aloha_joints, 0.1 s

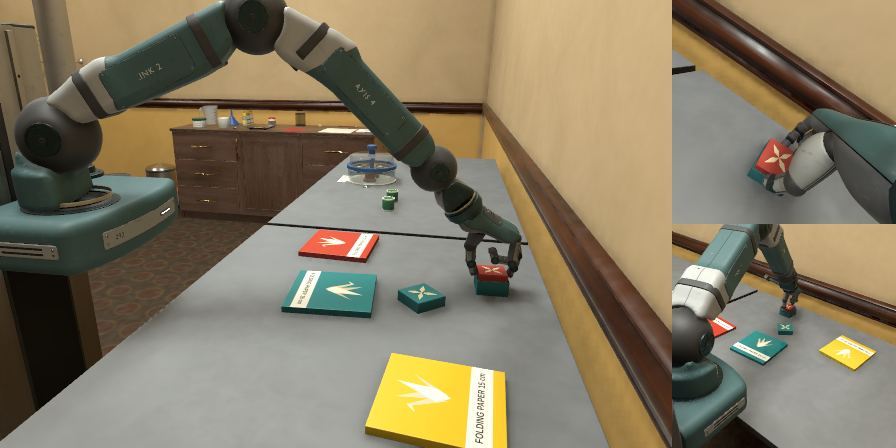R joints -15 55 80 5 20, 735 208 820, 2 22 -98, 100 -1 2, 30, tips 15 16 124, 15 78 125, 6 44 72. Torso joints 597. Camera 598 -638 1175, -17 93 -31, 98 18 0
[-0.262, 0.964, 1.392, 0.091, 0.346, 0.31, 0.015, 0.016, 0.124, 0.015, 0.078, 0.125, 0.006, 0.044, 0.072, 0.597]

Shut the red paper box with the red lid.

[-0.261, 0.963, 1.393, 0.091, 0.345, 0.28, 0.015, 0.018, 0.124, 0.015, 0.077, 0.125, 0.006, 0.044, 0.072, 0.597]
